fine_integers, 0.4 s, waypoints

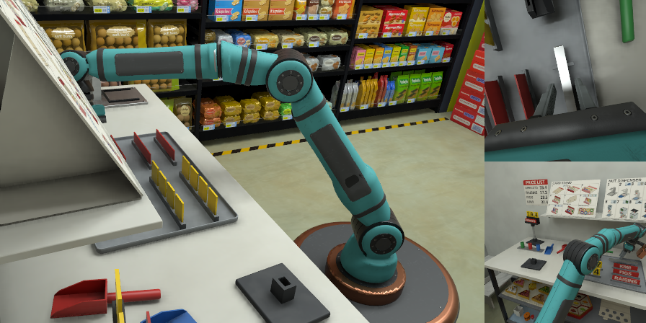R 691 -606 59, 12 32 -94, 93 -36 0, 36. Camera 1313 383 678, -70 -53 -48, -64 76 10
69131,-60597,5907,-24035,-16437,-4207,3565

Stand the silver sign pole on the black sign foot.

69643,-59456,2345,-24052,-16445,-4209,3565
